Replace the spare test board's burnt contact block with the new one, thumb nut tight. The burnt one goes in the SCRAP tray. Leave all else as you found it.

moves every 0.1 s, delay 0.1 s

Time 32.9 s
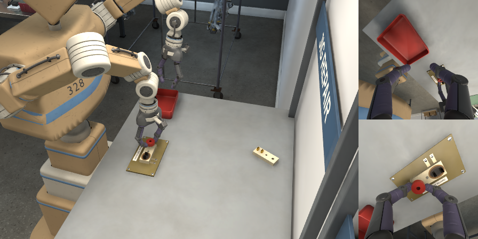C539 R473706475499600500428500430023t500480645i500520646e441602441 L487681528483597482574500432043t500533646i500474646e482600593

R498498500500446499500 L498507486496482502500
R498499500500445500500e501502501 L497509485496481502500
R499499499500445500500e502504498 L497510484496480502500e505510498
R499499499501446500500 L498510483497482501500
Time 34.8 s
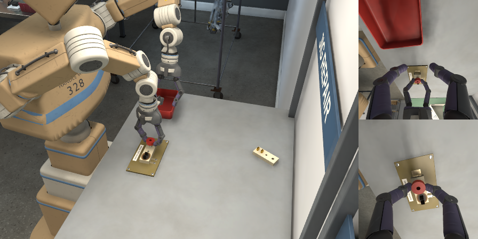C539 R473705475500600500587500450023t500480645i500520646e440600443 L486691513491594467596500474048t500533646i500468646e488609589

hold
R499490499
R498481496500501500500 L498499498
R492475482500506500500 L495499489
R487473465500511500500 L491499476
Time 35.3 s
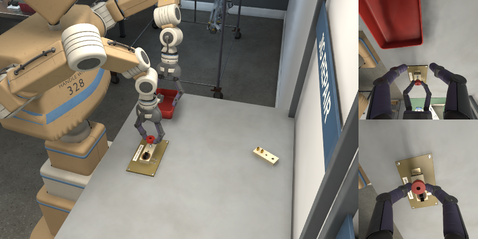C539 R473701475500600500586500449023t500480645i500520646e439597443 L486691513491594467596500473048t500533646i500468646e488609589

R483477451500515500500 L486500460
R481484443500519500500 L481501447
R480489441500520500500e477500448 L480502442e493501442
R479492442500520501500e477510444 L480505442
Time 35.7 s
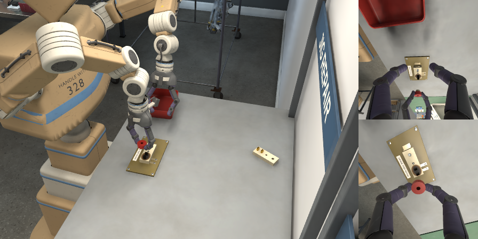C539 R467692455501600500573500432023t500480645i500520646e429590425 L480691497490594468596501473048t500533646i500468646e488609573

R480494444500517501500e476515448 L481509447
R482495448499513501500e475515457 L483512453
R485496460499507501500e480513470 L488514468
R490496473499503500500e487512480 L493514482
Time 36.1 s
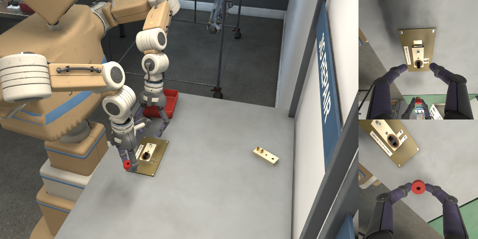C539 R459689431500600501554501416023t500480645i500520646e417595402 L472696474490594468596501473048t500533646i500468646e483612549

R495497488e496507492 L498510493
Re502503499 L499506499
R500499501499500501500 L499504501
L499502501
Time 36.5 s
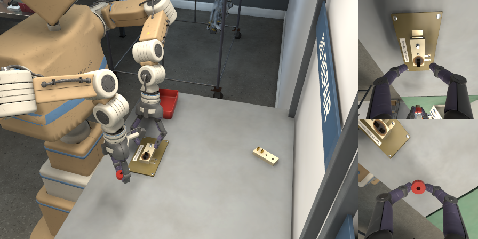C539 R456689423500600501552500414023t500480645i500520646e413598396 L471701468491594468596501473048t500533646i500468646e481616543

R499499501499500500500 L500501501
hold
hold
hold
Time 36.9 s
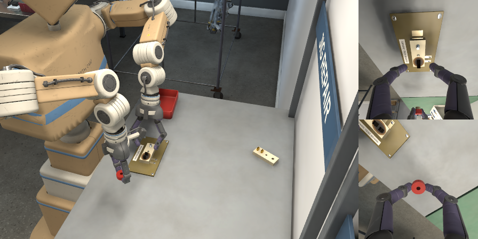C539 R456689423500600500551500414023t500480645i500520646e413598397 L471702468491594467596500473048t500533646i500468646e481617543

hold
hold
R500498502 L500498503
R500498503
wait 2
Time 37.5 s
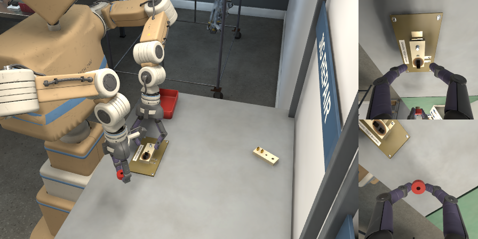C539 R456689423500600500551500414023t500480645i500520646e413598397 L471702468491594467596500474048t500533646i500468646e481617544

hold
L499504502
L499509502
L499512502
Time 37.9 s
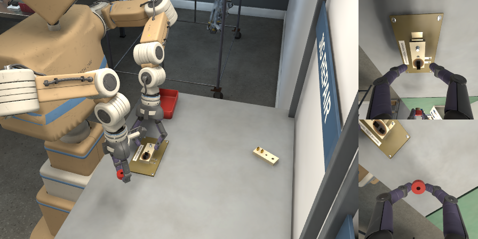C539 R456689423500600500551500414023t500480645i500520646e413598397 L471703468491594467596500474048t500533646i500468646e481617543

L499514502500501500500t500499500i500501500
L499513502t500495499i500507499
Rt500518493i500472487 L499511501t500495500i500504500
L500507501t500496500i500503500
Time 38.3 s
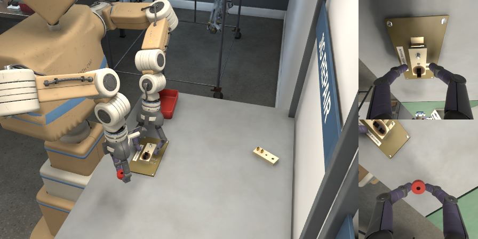C539 R456689423500600500551500414023t500480645i500520646e413598397 L471709469490594468596501473042t500530646i500471646e482621543

L500503501t500486496i500520494
Lt500496500i500504500
Lt500500501i500499501
L499499502t500487496i500517494
Lt500473488i500537481
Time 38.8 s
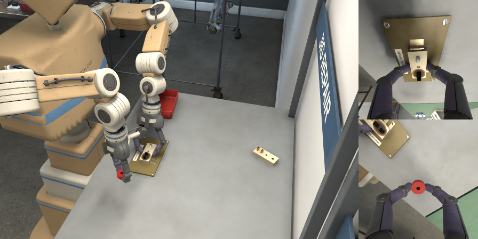C539 R456689423500600500551500414023t500480645i500520646e413598397 L471711469490594468596500473032t500525646i500476646e482623542

Lt500465481i500548470
Lt500467483i500546472
L499497501
L499491501t500468484i500545474
L499484501t500469484i500544474
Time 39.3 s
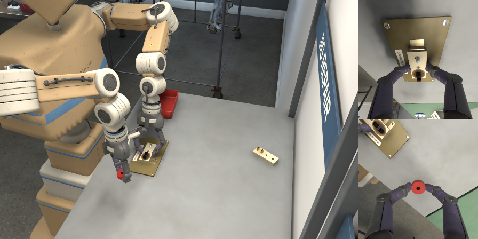C539 R456689423500600500551500414023t500480645i500520646e413598397 L471711469490594468596500473027t500522645i500478645e482623542

L500479503t500469485i500544475
L500477508500502500500i500543475
L502477526500508500500t500470485
L505480544500513500500i500543476
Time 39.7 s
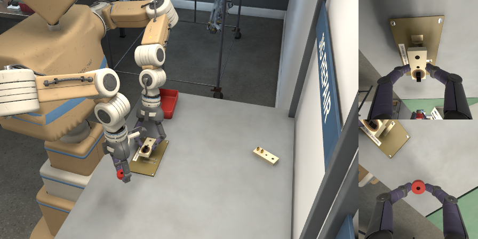C539 R456689423500600500551500414023t500480645i500520646e413598397 L471703470490594468596500472027t500522645i500478645e482618545

R500498502 L507483555500518500500
L508486561500523500500e510485552
L507490562500525501500e505486550
L507493563501526501500
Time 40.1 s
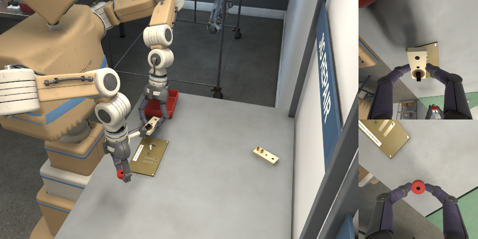C539 R457689424500600500551500414023t500480645i500520646e413598397 L474696492483594471585499448027t500522645i500478645e488611565

L507495563501525500500
L507498563501524500500
L506500559501520501500
L505503552501515501500
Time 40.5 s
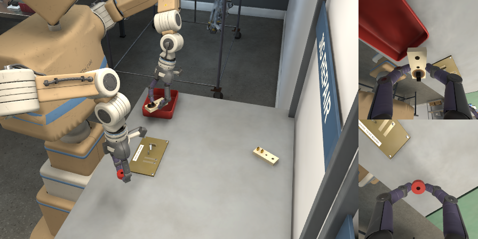C539 R457689424500600500551500414023t500480645i500520646e413598397 L477694519474594479561499421027t500522645i500478645e487607586

L503505540500509500500
L502506525
L501506515501501500500
L500505508
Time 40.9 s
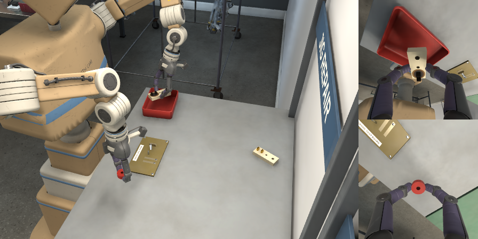C539 R457689424500600500551500414023t500480645i500520646e413598397 L479697536470594482549499413027t500522645i500478645e485608599

L500503503e501500497
L499501501e500498497
hold
hold
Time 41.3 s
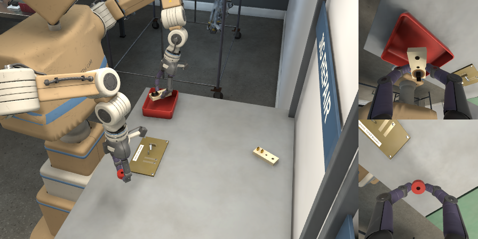C539 R457689424500600500551500414023t500480645i500520646e413598397 L479699538470594483549500413027t500522645i500478645e485608599

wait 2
L499499500
hold
L499499499
hold
Lt500471486i500542476
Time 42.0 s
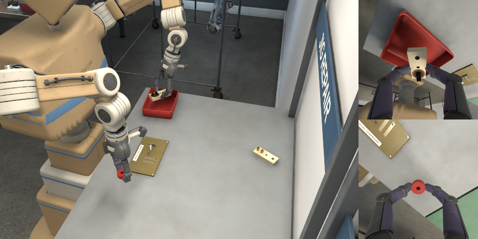C539 R457689424500600500551500414023t500480645i500520646e413598397 L479699538470594484549500413027t500522645i500478645e486608599

hold
L499500501
L499507502
L499514503
L500519503
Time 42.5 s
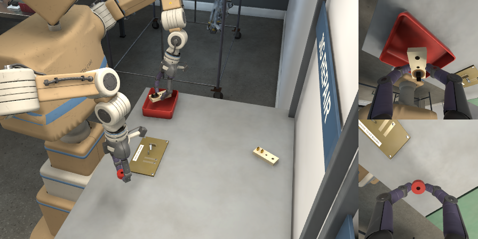C539 R457689424500600500551500414023t500480645i500520646e413598397 L479701538470594484549500413027t500522645i500478645e486609599

L500522502
L499520501
L499515500t500477490i500533484e506516498
L499508500t500492498i500512497e504512499
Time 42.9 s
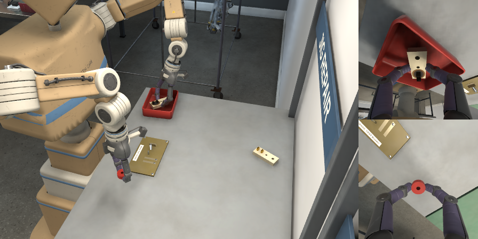C539 R457689424500600500551500414023t500480645i500520646e413598397 L479710539470594484549501413027t500522645i500478645e489615597

Lt500501500i500499500e502506500
Lt500503500i500497500
Lt500505500i500496500
Lt500508500i500492500
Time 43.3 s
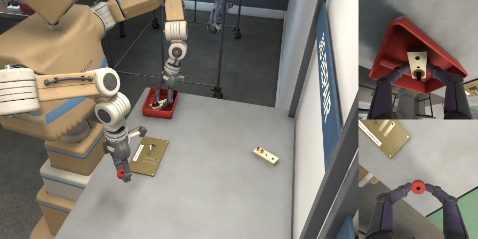C539 R457689424500600500551500414023t500480645i500520646e413598397 L479712539470594484549500413033t500525645i500476645e490618598

Lt500509501i500493501
Lt500509501
Lt500506501
L499498500
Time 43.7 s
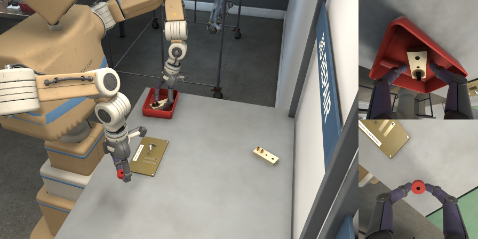C539 R457689424500600500551500414023t500480645i500520646e413598397 L479712539470594483549500413048t500534646i500469646e490618598

Li500498501
L499497501t500498500i500504500
L499496501t500491499i500511498
Lt500497499i500503499
Lt500499500i500496500
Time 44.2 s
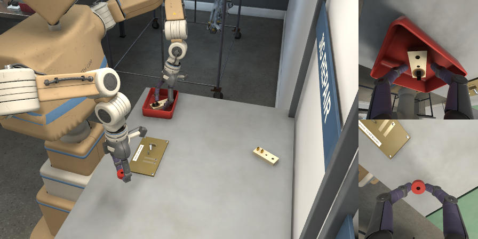C539 R457689424500600500551500414023t500480645i500520646e413598397 L479711539470594484549500413045t500534646i500472646e489618598

L499499500i500493501
hold
L499498500
L499491500
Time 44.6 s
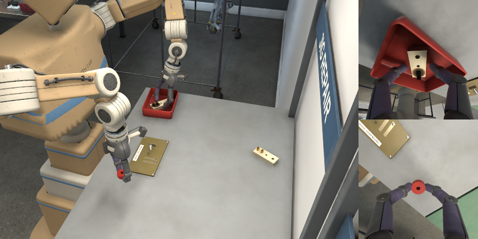C539 R457689424500600500551500414023t500480645i500520646e413598397 L479711539470594484549500413047t500533646i500469646e489618598

L499482500
L499472501
L499466501
L498470500
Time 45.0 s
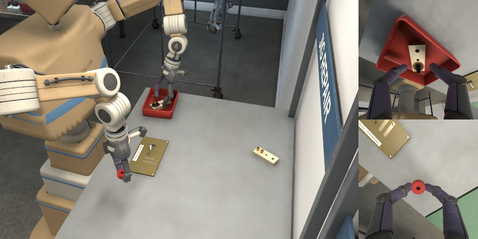C539 R457689424500600500551500414023t500480645i500520646e413598397 L479704539470594483549500413047t500533646i500468646e488614600

L498479500
L499488500
hold
hold
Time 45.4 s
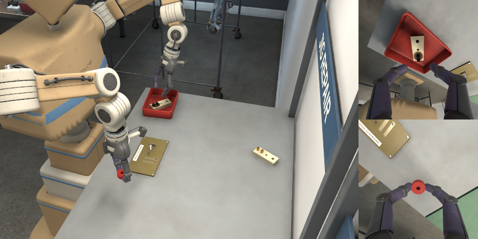C539 R457689424500600500551500414023t500480645i500520646e413598397 L479695539470594483549500413048t500533646i500468646e485609601

hold
B501500497
B502499488
B503498475
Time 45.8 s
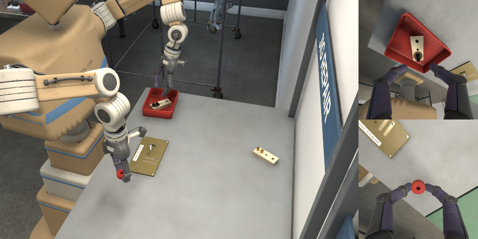C539 R456688423500600499551500414023t500480645i500520646e413598397 L480695538470594484548500412048t500533646i500468646e486609601

B505497461
B507497450
B508496440
B509495434
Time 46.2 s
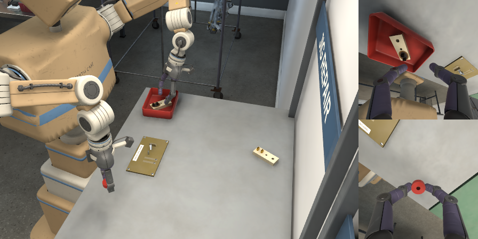C539 R447689415500600499541500409023t500480645i500520646e402598394 L483695527468594487539500408048t500533646i500468646e496609588

B510495429
B510495426
B510495427
B510494427
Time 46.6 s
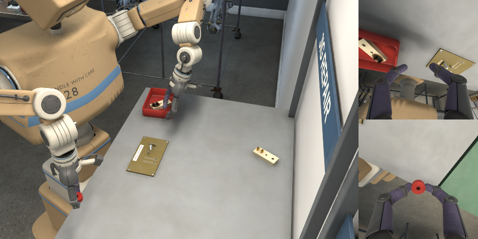C539 R425689401500600500518500402023t500480645i500520646e379598391 L487695501466594495515500401048t500533646i500468646e512609562

B509495435
B508496442
B507497453
B505497465
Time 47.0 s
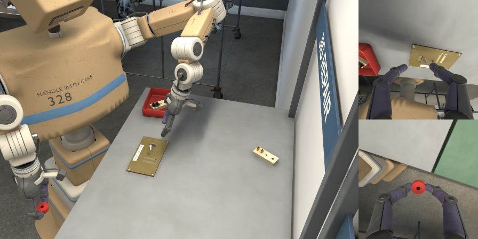C539 R406689394500600500499500400023t500480645i500520646e357598393 L485695480466594502496500400048t500533646i500468646e522609533

B503498477
hold
hold
hold
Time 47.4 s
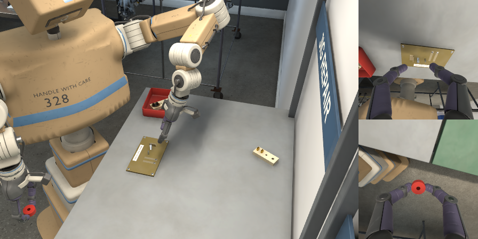C539 R400689392500600500494500400023t500480645i500520646e349598395 L483695474466594504491500400048t500533646i500468646e524609522

L511499500500502499500 B500500500
L524499498500504497500
L539498497499507494500
L552498497498510492500
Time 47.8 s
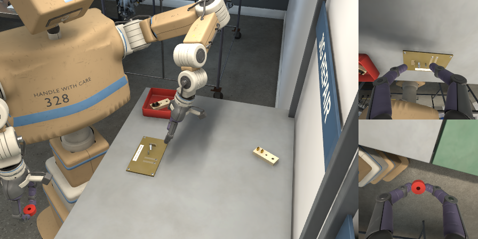C539 R400689392500600500494500400023t500480645i500520646e349598395 L491695473469595505486500401048t500533646i500468646e524608522

L558498496497513489500e496497493
L560498496497516487500
L561499496496518486500
L562499496494518486500e500502496
